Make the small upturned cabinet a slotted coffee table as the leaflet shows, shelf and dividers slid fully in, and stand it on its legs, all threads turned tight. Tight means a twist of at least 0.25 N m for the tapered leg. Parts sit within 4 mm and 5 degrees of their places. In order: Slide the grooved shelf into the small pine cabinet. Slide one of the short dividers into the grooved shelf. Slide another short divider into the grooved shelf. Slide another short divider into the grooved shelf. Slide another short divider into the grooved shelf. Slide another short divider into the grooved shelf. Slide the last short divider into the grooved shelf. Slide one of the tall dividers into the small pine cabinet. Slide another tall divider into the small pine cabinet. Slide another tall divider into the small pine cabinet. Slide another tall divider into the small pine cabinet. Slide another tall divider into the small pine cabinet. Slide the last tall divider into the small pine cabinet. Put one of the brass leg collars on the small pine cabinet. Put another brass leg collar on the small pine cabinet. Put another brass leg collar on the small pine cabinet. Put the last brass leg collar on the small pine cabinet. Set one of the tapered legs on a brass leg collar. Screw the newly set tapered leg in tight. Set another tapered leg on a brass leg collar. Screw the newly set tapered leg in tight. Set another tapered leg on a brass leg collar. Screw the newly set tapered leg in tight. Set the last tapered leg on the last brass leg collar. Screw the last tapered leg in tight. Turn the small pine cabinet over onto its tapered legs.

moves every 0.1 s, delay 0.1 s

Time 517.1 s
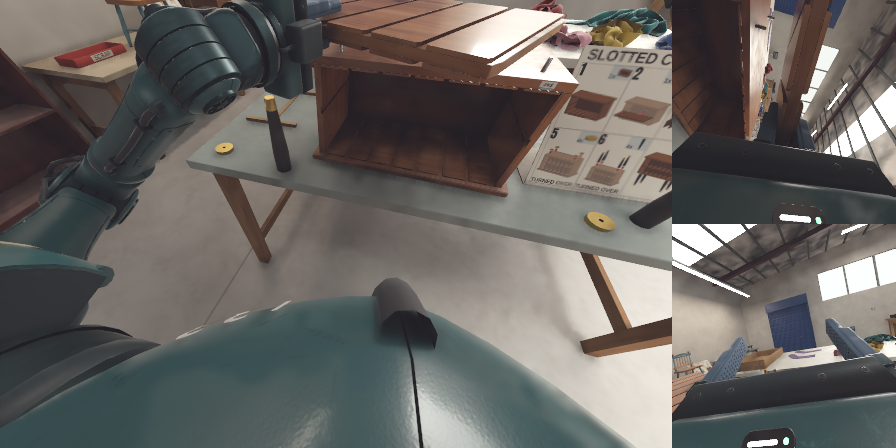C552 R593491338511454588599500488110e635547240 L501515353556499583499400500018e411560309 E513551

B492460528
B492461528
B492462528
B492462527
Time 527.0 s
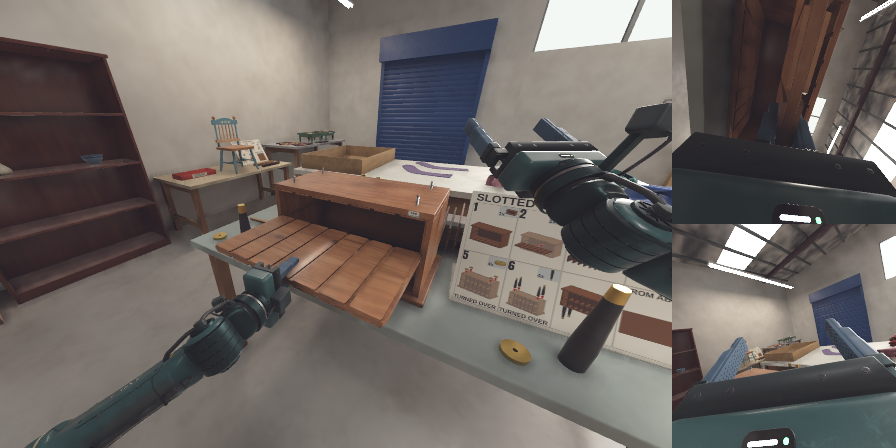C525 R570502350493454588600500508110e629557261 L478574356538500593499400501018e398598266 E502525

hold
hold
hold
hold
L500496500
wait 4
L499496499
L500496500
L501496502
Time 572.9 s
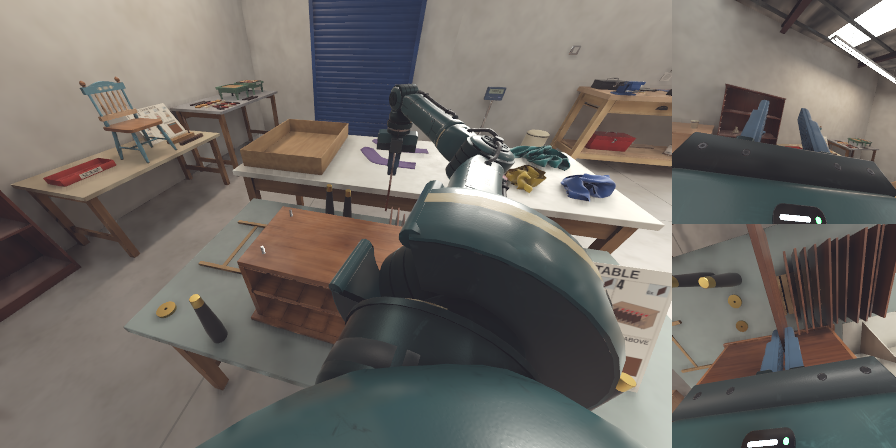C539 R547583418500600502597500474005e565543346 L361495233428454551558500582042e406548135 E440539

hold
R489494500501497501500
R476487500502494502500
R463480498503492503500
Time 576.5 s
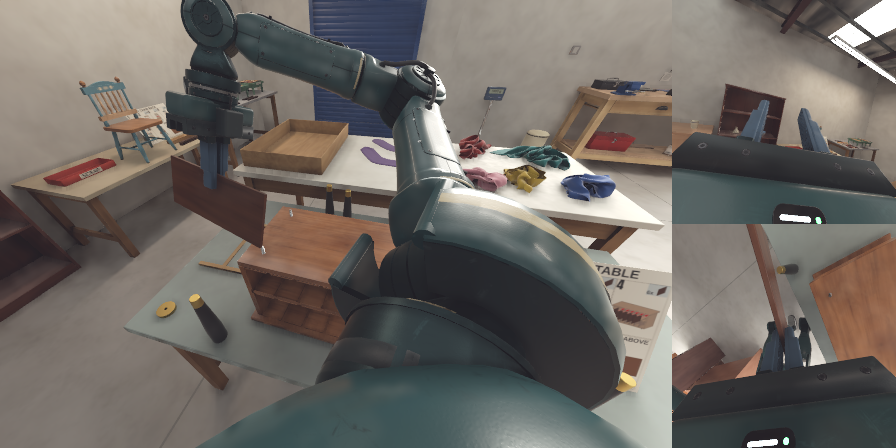C539 R449547334478593469549538579005e533520354 L361495233428454551558500582042e406548135 E440539

R502499501492503499500
hold
R500500500499500500500
hold
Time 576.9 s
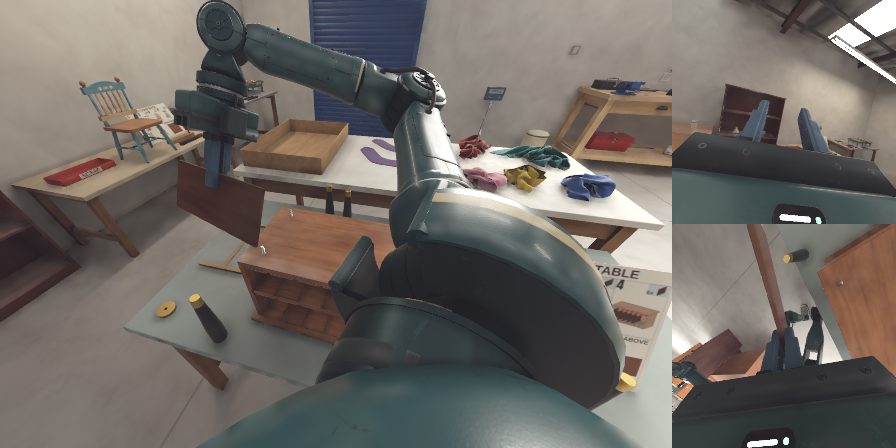C539 R450547334478589460552545573005e533521355 L361495233428454551558500582042e406548135 E440539

hold
R501502500503499500500
R501504499507499500500
R501506499511498500500
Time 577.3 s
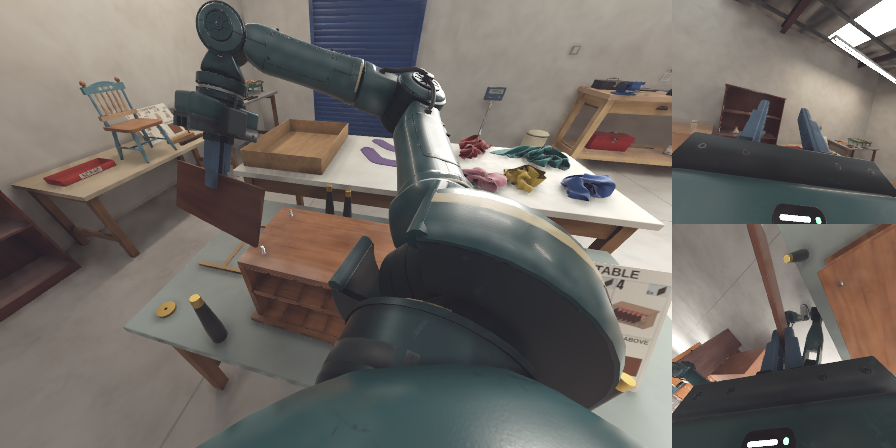C539 R450548334479590463551543575005e533521355 L361495233428454551558500582042e406548135 E440539

R501507500514497500500
R501506502515498502500
R500504503516499503500
R499502504516499504500
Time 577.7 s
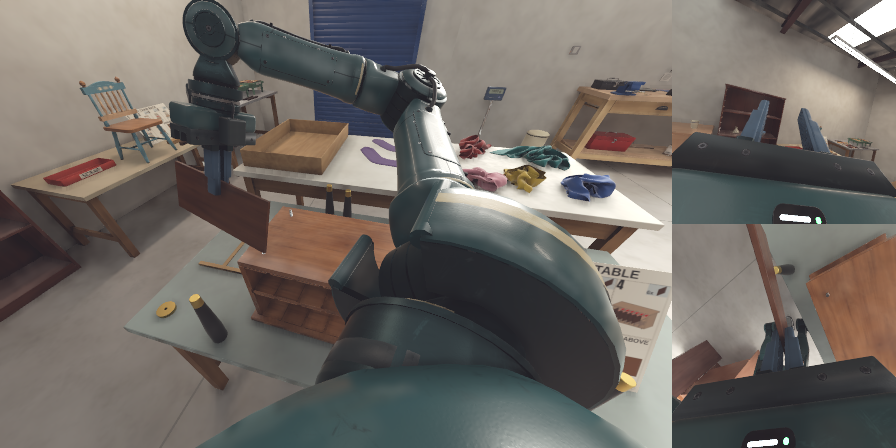C539 R450550334478596482548527583005e534519354 L361495233428454551558500582042e406548135 E440539

R498500504516500505500e504494498
R498497505515501506500
R498495506515502507500
R498494506513502507500
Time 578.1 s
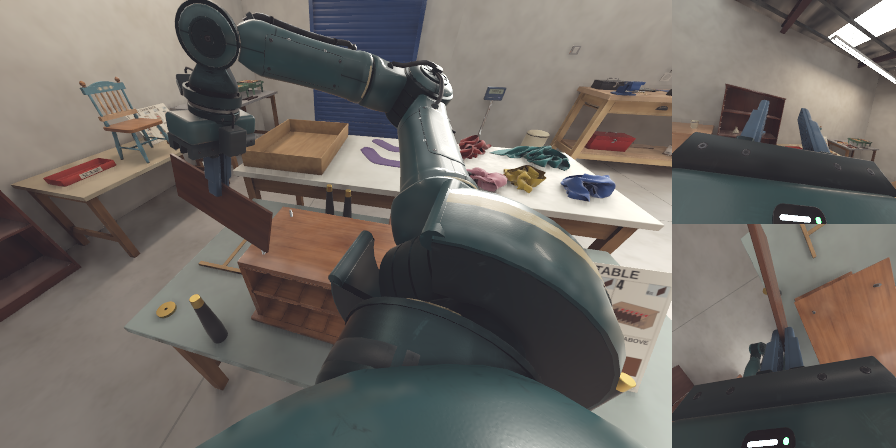C539 R450550336470595505547510588005e535518354 L361495233428454551558500582042e406548135 E440539

R498493505512502507500
R498493504509502506500
R499495503506501504500
hold
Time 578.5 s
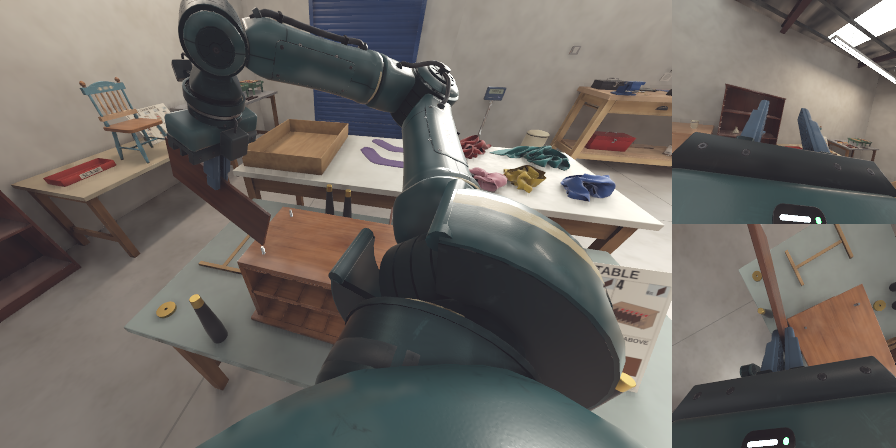C539 R449547338462590521550501587005e537518353 L361495233428454551558500582042e406548135 E440539

hold
hold
hold
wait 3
B495499498
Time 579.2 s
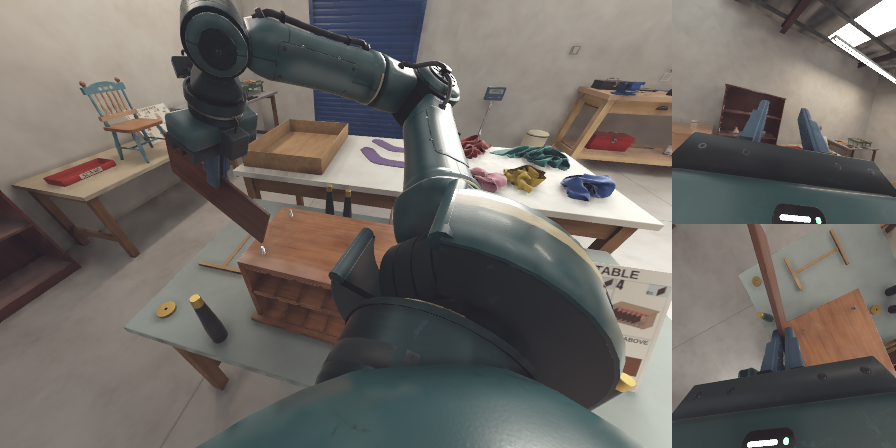C539 R449547339461589522549500587005e537518353 L361495233428454551558500582042e406548135 E440539

B483497493
B469495488
B462494485
B466495486
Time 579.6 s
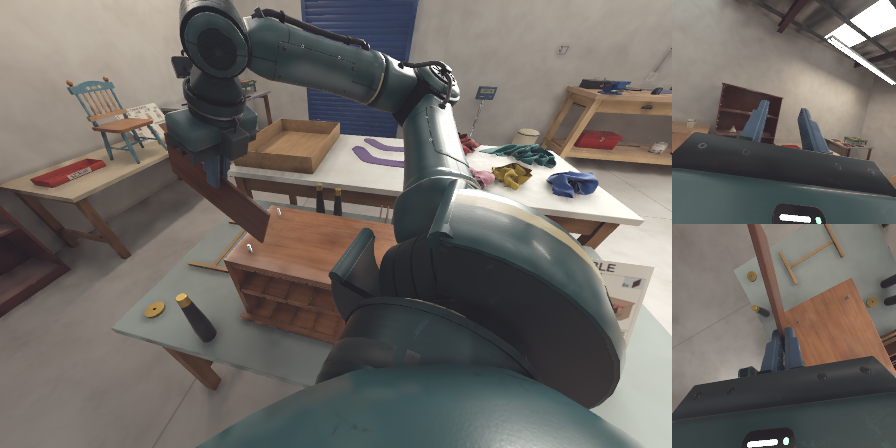C539 R449547339461589522549500587005e537518353 L361495233428454551558500582042e405548135 E440539

B480497492
R498501500500501500500 B491498496
B487496494
R500500500500500500500 B472491487
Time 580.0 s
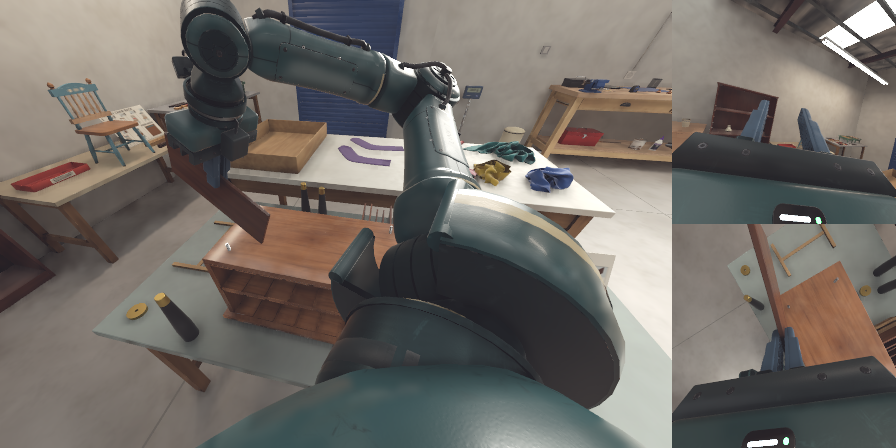C539 R449548338462590522550500587005e538518353 L361496233427454551558499582042e407548135 E440539

B458486481
B449484477
B445483476
R499500500 B447484478
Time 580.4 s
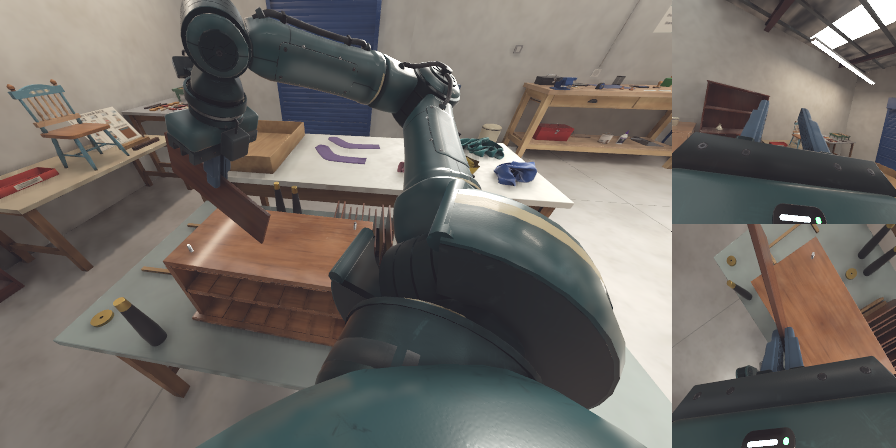C539 R449547338461589522550500587005e537518353 L361495233428454551558500582042e406548135 E440539

B454486480
B466490485
B480494491
hold
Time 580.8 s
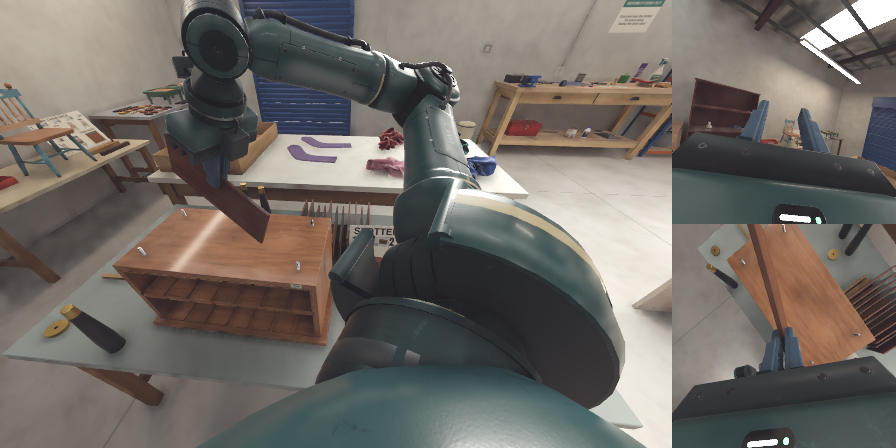C539 R449547338460589522550500587005e536518353 L361495233428454551558500582042e405548135 E440539

hold
hold
hold
hold
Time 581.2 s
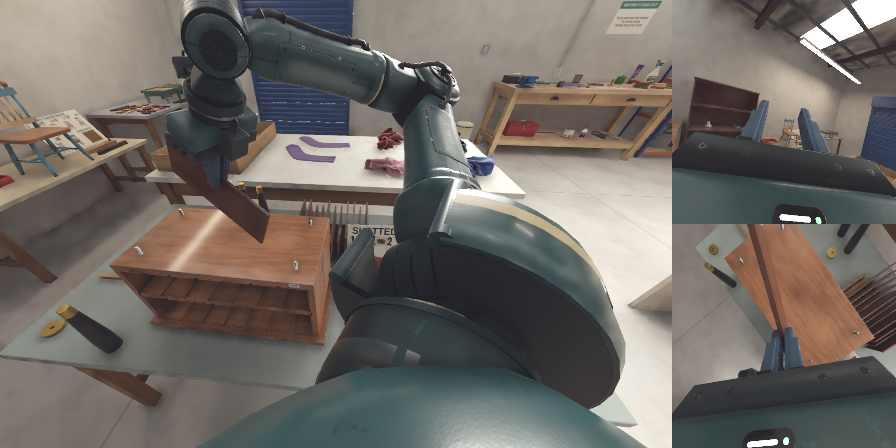C539 R449547338461589522550500587005e537518353 L361495233428454551558500582042e406548135 E440539

hold
hold
R492504495499504499500
R483508490498509499500
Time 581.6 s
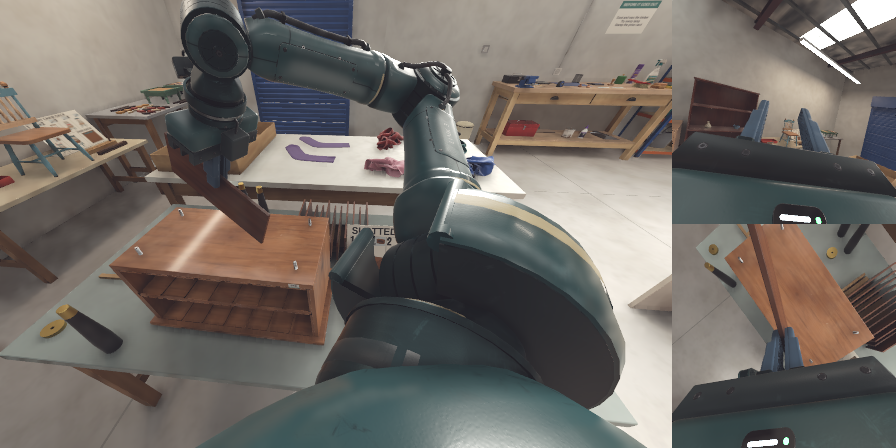C539 R447548338462590522552501585005e535517353 L361495233428454551558500582042e406548135 E440539

R474512484496513498500
R469514481495516498500
R466516479495517498500
R465516478495517498500e451486488
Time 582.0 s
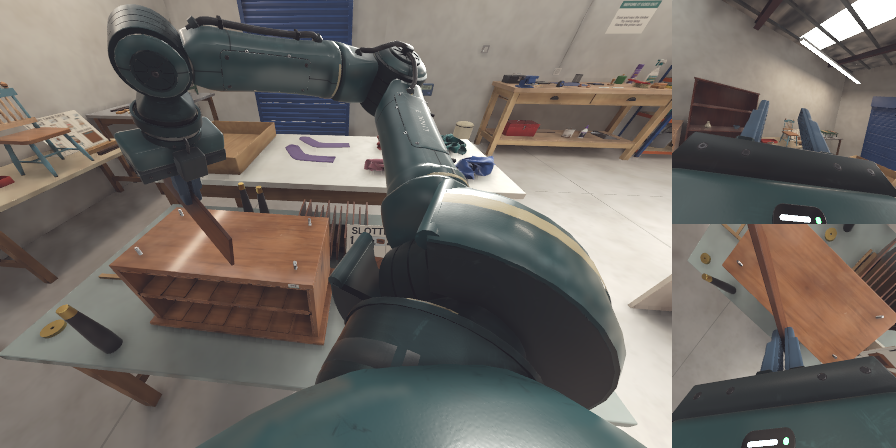C539 R435554330471593524570504571005e517511351 L361495233427454551558500582042e406548135 E440539

R465517478495518498500e451488484
R465516478495518498500e452493482
R466516478495518498500e453498481
R466516478495518498500e455501479
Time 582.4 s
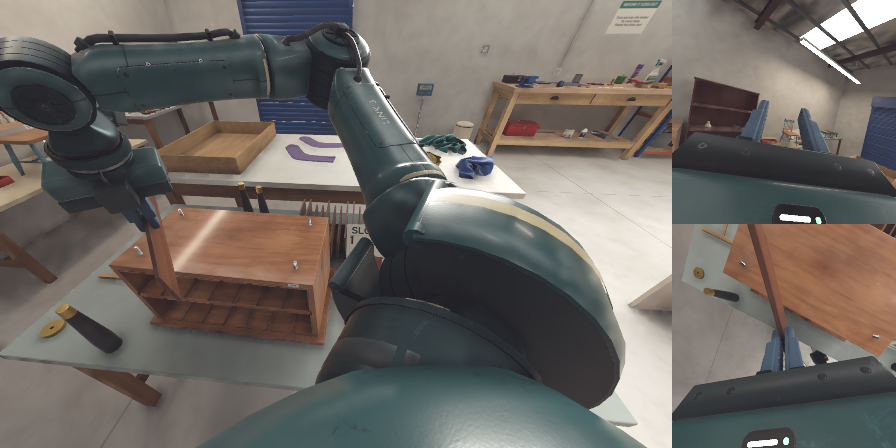C539 R419561320481596523587505549005e496507343 L361495233427454551558500582042e406548135 E440539

R465517477495517498500e456504477
R464517477494517498500e458507475
R465516477494518498500
R465516477495518498500
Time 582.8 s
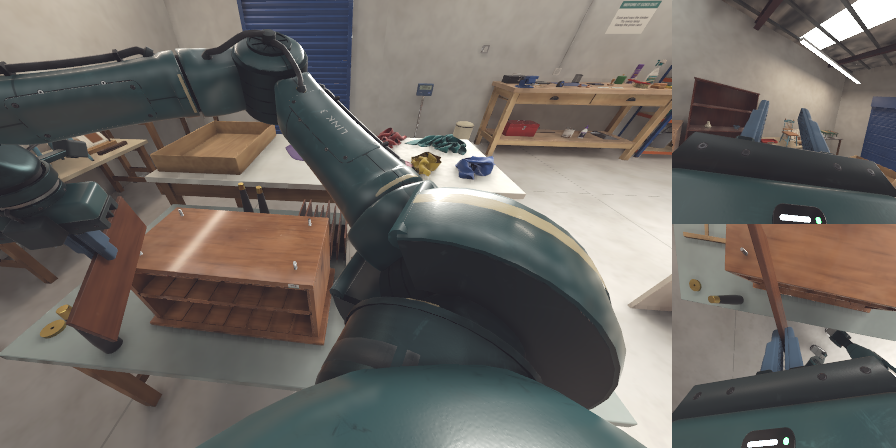C539 R404569310491598518597504523005e476510332 L361496233427454551558500582042e406548135 E440539

R465518477495517498500
R465522477495517498500
R468531479495516499500
R472540482496514499500
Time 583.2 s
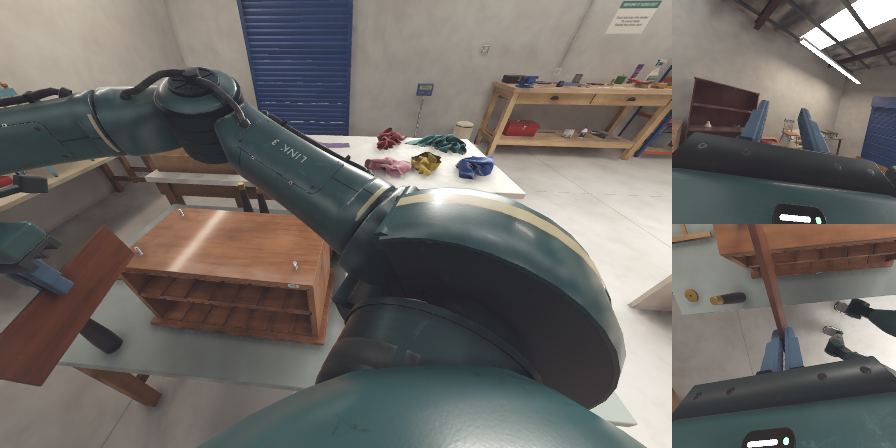C539 R389579301499599512600501497005e461520318 L361496233427454551558500582042e406548135 E440539

R481548489497509499500e482530478
R490552494499504500500e488528487
R496551499500501501500e493527495
R499549500e495527497
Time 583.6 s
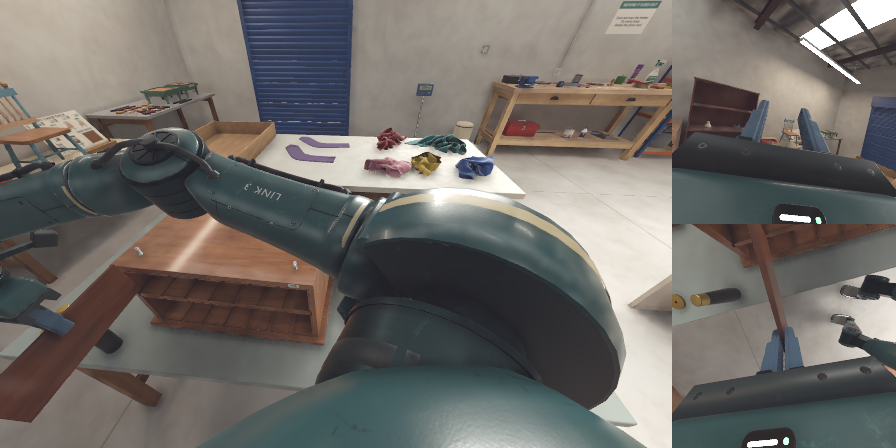C539 R384601297501600509599500488005e454533310 L361495233427454551558500582042e406548135 E440539

R500538501e497521498
R500525501
R500513500
hold
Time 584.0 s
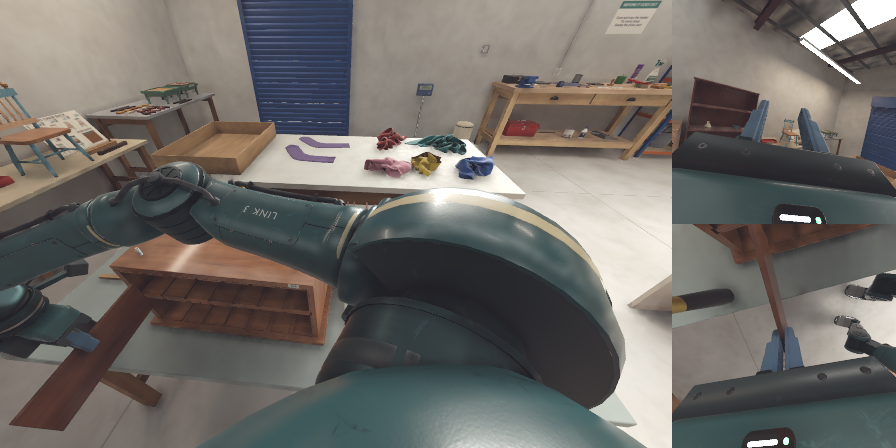C539 R384614297501600509599500488005e454540309 L361496233428454551558500582042e406548135 E440539

R500500500
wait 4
R499499501
hold
hold
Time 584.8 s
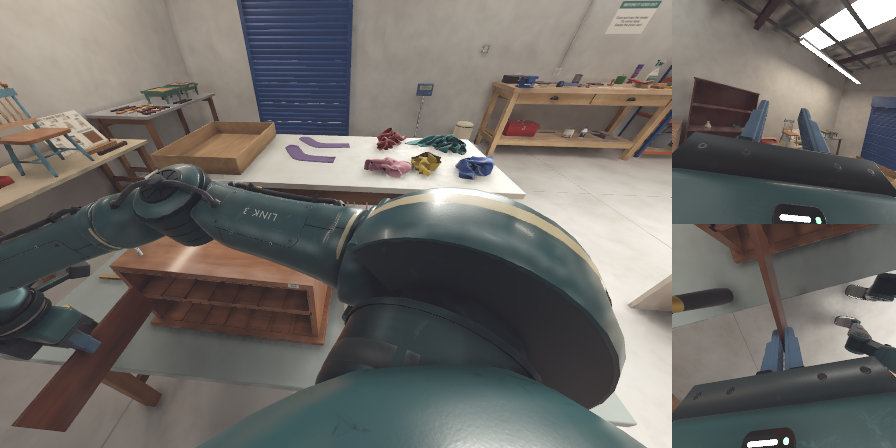C539 R384614297501600509599500488005e454540309 L361496233428454551558500582042e406548135 E440539

hold
hold
R500499502
R500499504499500500500
R501499506
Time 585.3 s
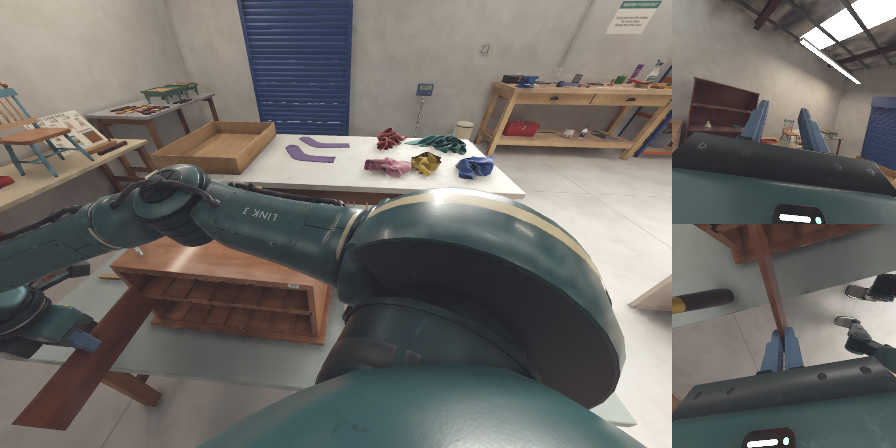C539 R384614298501600509599500489005e454540310 L361496233428454551558500582042e406548135 E440539

R501500506499501501500
R501500505
R501499505
R501499505
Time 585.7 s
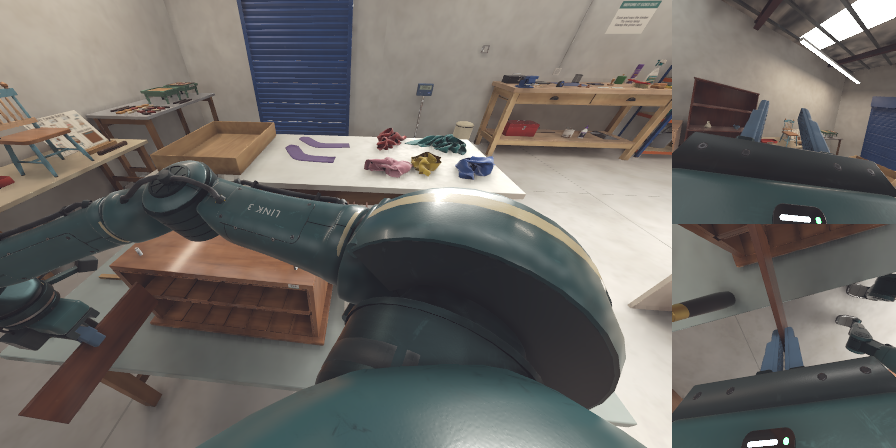C539 R384614300500600508599501488005e455540312 L361496233428454551558500582042e406548135 E440539

R501500506
R501500506500500501500
R501501505
R501501505
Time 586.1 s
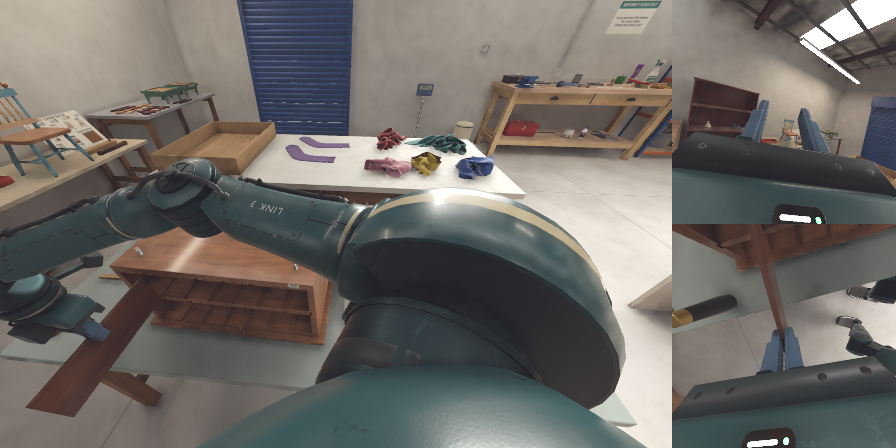C539 R384614303499600508599502488005e456540314 L361496233428454551558500582042e406548135 E440539

R501502504
R500502504
R500502505499500500500
R501501506
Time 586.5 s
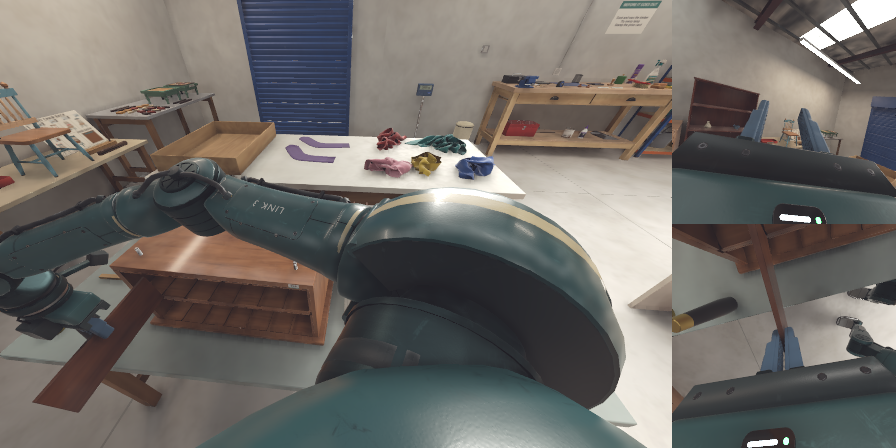C539 R385614305499600506599502488005e456541315 L361496233428454551558500582042e406548135 E440539

R501499507500500500500
R500500500500500500500
R499501500
hold
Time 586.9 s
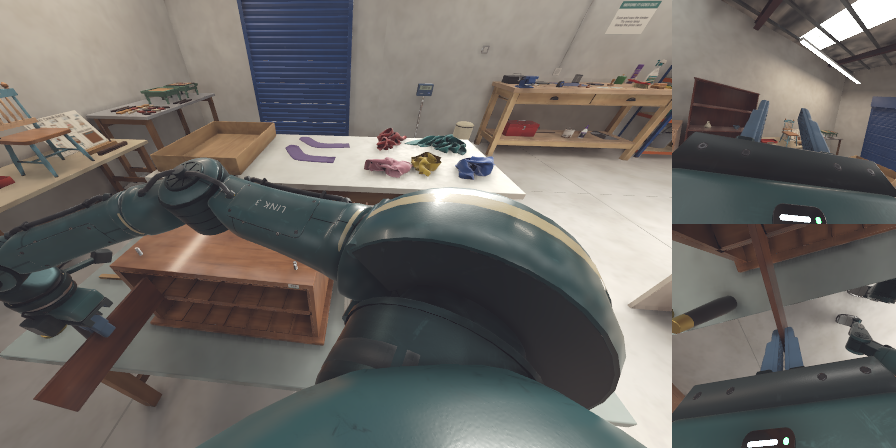C539 R385615305499600505599502488005e456541315 L361496233428454551558500582042e406548135 E440539

hold
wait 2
R500500500501500500500
R499500495
R499500490
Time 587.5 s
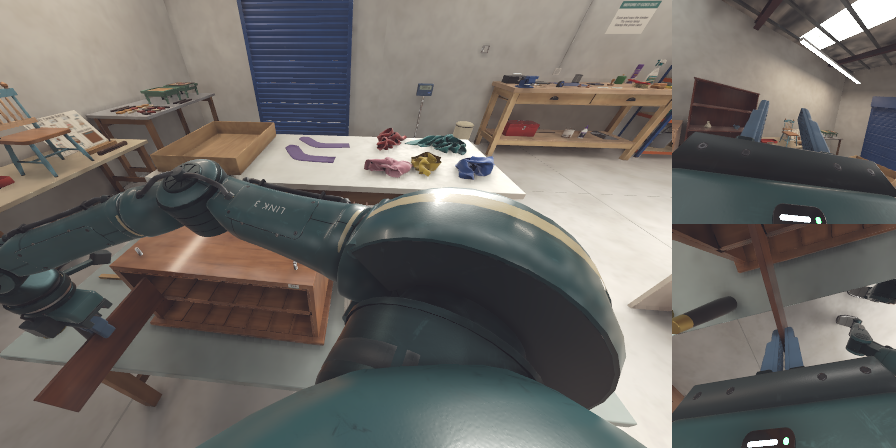C539 R384615304499600506599502488005e456541315 L361496233428454551558500582042e406548135 E440539

R499498489501500500500
R499497491502499500500
R500498495
R500499498
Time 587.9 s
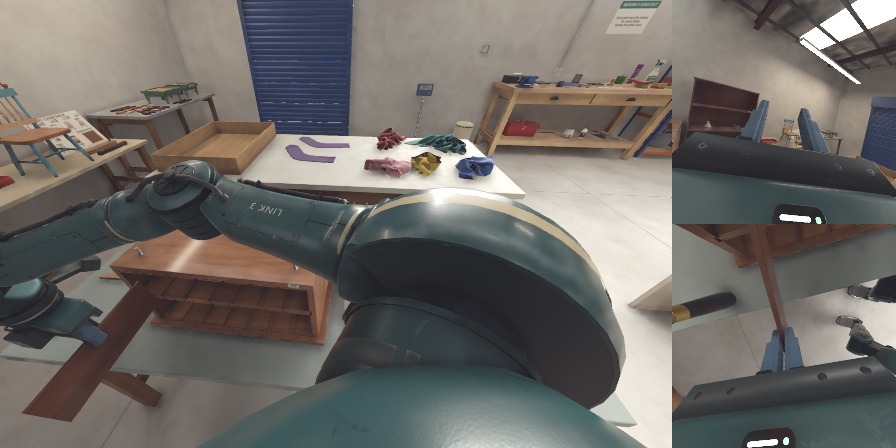C539 R384614300499600508599502489005e455541313 L361496233428454551558500582042e406548135 E440539

hold
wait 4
R501500499
hold
R500500500
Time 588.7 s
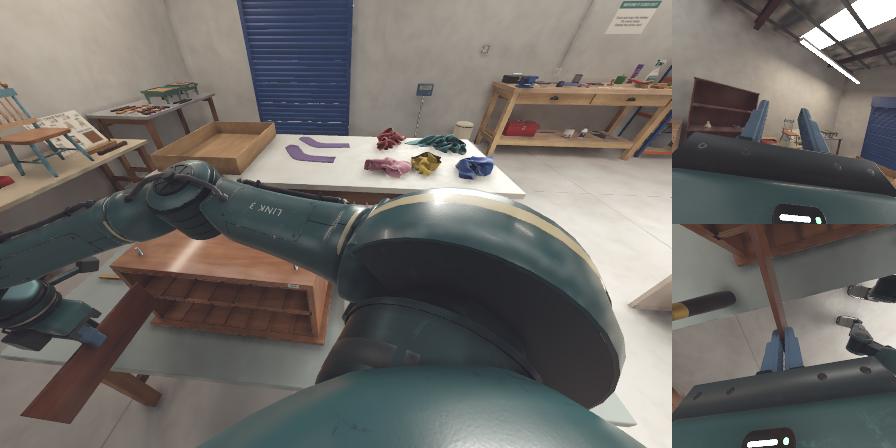C539 R384614300499600508599502489005e455541313 L361496233428454551558500582042e406548135 E440539

hold
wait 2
R500500502501500499500
R500500505
R500501506
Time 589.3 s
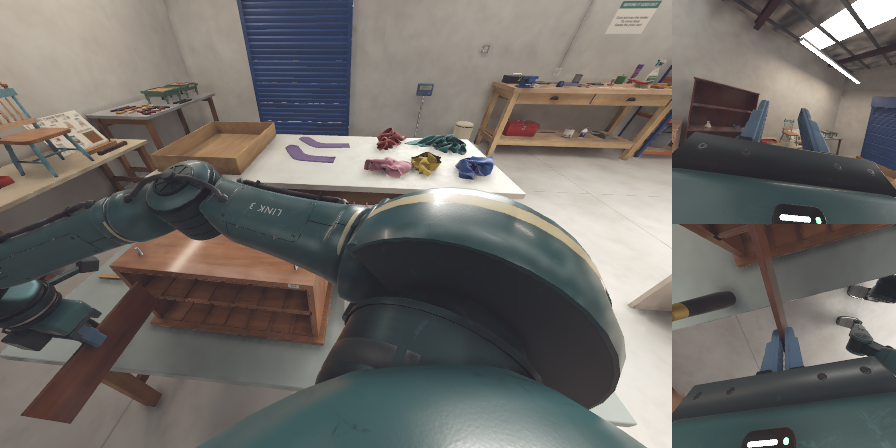C539 R384614301500600509599501489005e455541312 L361496233428454551558500582042e406548135 E440539

R500501506501501500500
R501500506
R501500505
R500501505
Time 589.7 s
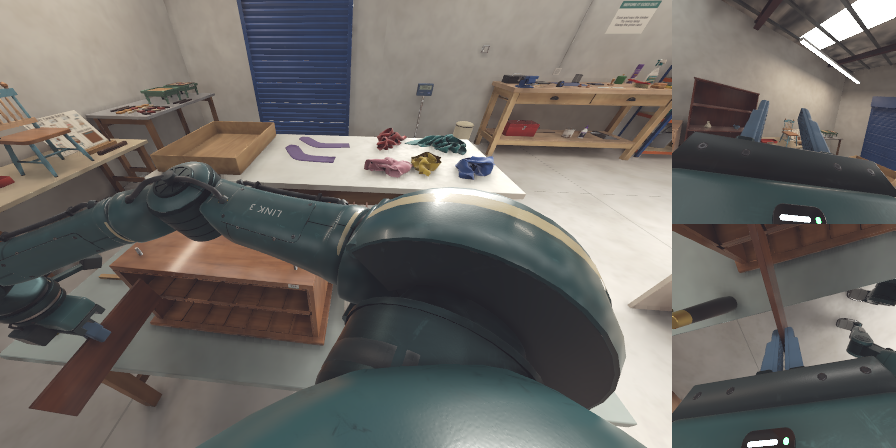C539 R384614303500600510599501488005e455541313 L361496233428454551558500582042e406548135 E440539

R500502505
R501502505
R501503506
R500500500
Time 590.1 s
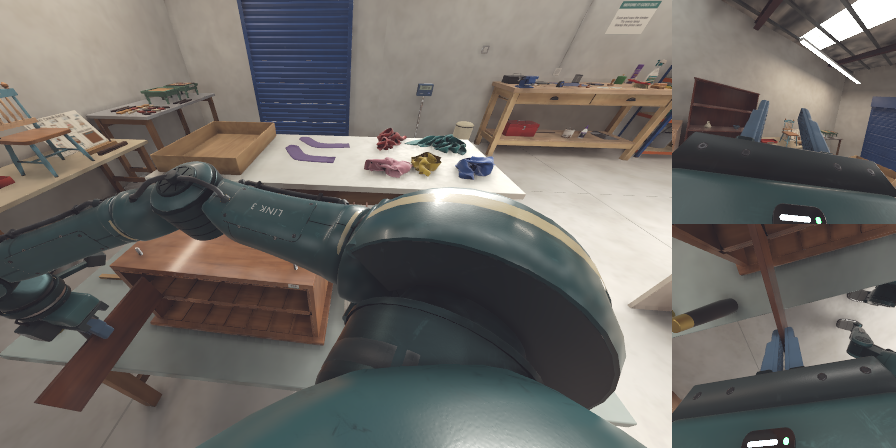C539 R384615305500600509599501488005e456541314 L361496233428454551558500582042e406548136 E440539

hold
hold
hold
hold
hold
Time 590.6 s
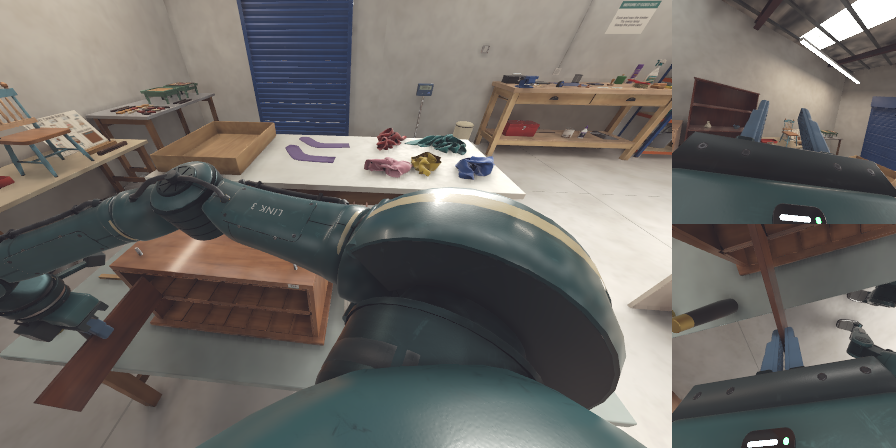C539 R384614304500600510599501488005e456541314 L361496233428454551558500582042e406548135 E440539

R499500496
R499500492
R499500491
R500499493
R500499496
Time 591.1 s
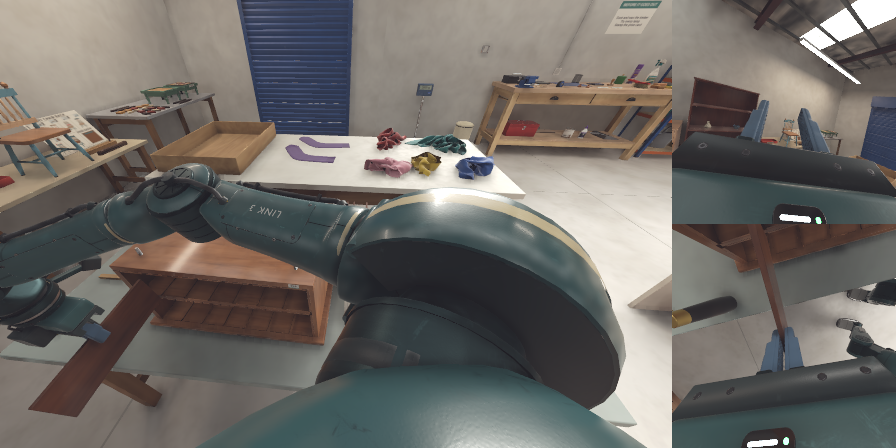C539 R384615302500600510599501488005e455541312 L361496233428454551558500582042e406548135 E440539

R499500498499499500500
R499500499
hold
hold
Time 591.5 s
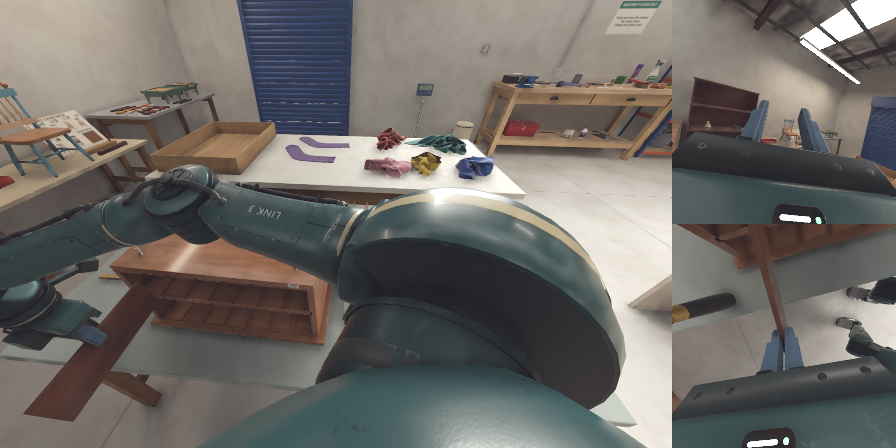C539 R384614301500600509599501489005e455542312 L361496233428454551558500582042e406548135 E440539

hold
R501499501
R501498503
R501498505
R501498506
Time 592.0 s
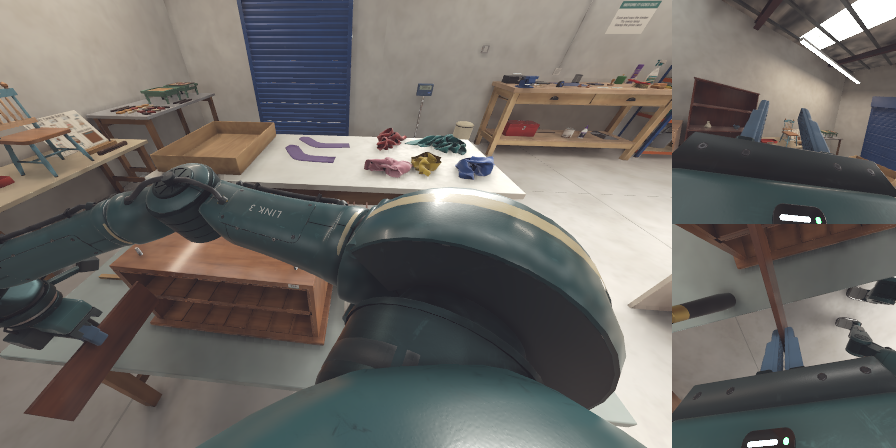C539 R384614301500600509599501489005e455541313 L361496233428454551558500582042e406548135 E440539

R501499506
R501499505
R501500505
R500502505
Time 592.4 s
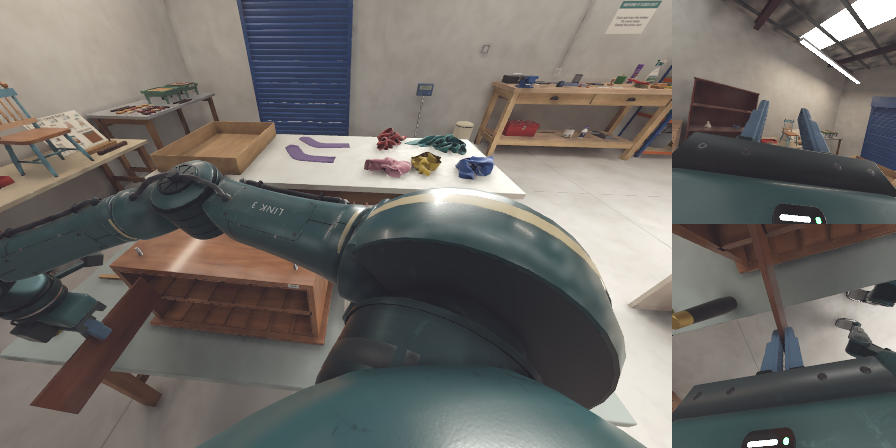C539 R385614304500600509599501489005e456541314 L361496233428454551558500582042e406548135 E440539

R500503504
R500502504
R501501505
R501500505
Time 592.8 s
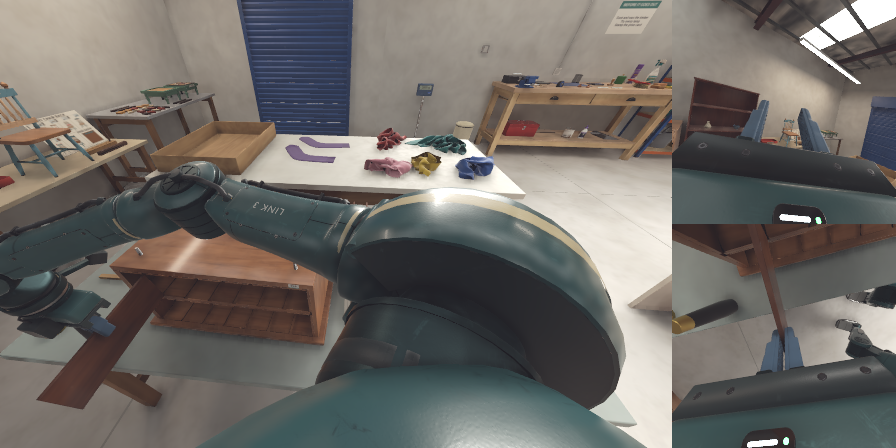C539 R385614306500600509599501489005e456542315 L361496233428454551558500582042e406548135 E440539

R501500505499500501500
R501499505498501501500
R501499505
R501499506498501500500
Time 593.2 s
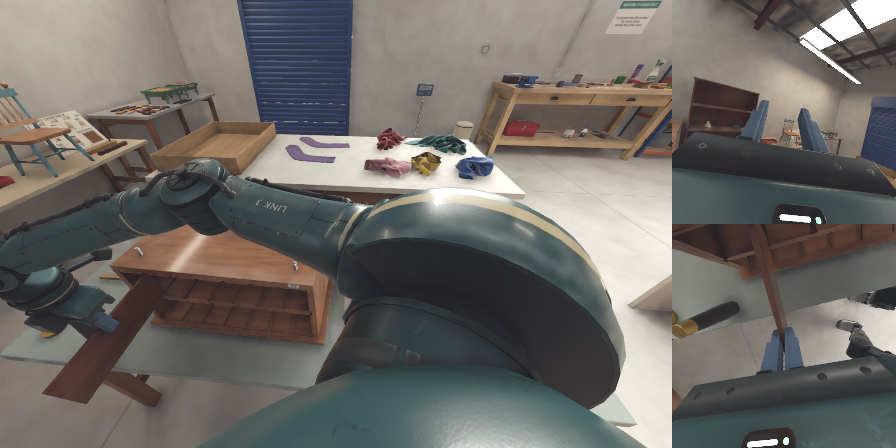C539 R385614308499600508599502489005e457541317 L361496233428454551558500582042e406548135 E440539

R501499506
R501499506498500500500
R501499505
R501499505498501500500
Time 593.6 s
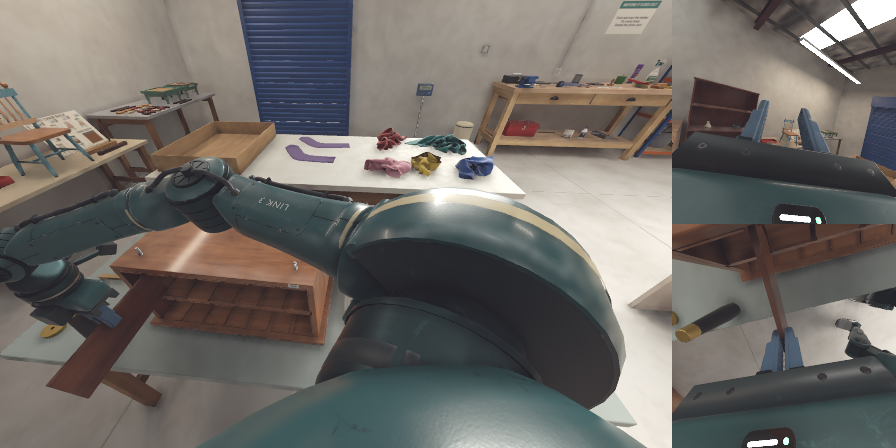C539 R385613310499600506599501489005e458541318 L361496233428454551558500582042e406548135 E440539

R500499504
hold
hold
hold
